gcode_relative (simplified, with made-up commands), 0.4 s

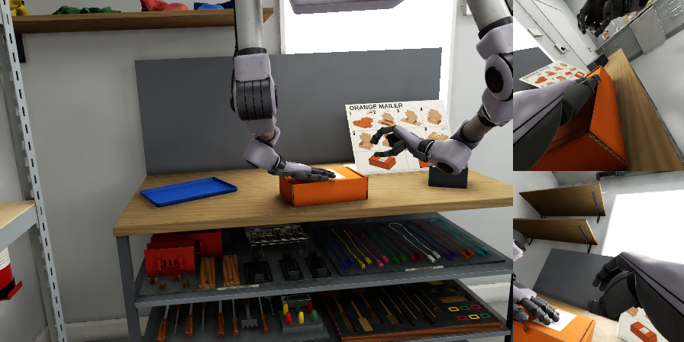R 277 -123 976, 52 73 -45, 53 14 84, 25, tips 15 27 125, 22 67 125, 5 67 125, -11 40 66, -27 37 59. L 282 85 825, 16 -28 -95, -46 83 -32, 32, tips 56 -104 74, 30 -145 96, 5 -156 99, -20 -147 95, -44 -122 85. Base. Camera -986 103 1214, 97 11 -23, 10 -99 -4

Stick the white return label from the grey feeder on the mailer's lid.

T1 G91 G1 X0.0 Y0.0 Z0.0 A0.0 B0.0 C0.0 S24.9
T2 G91 G1 X-6.3 Y18.6 Z46.9 A-0.3 B-0.3 C1.0 S29.1
T2 M100 (index) -0.4 -0.1 -0.7
T2 M100 (middle) 0.0 0.6 1.5
T2 M100 (ring) 0.4 -1.6 -0.8
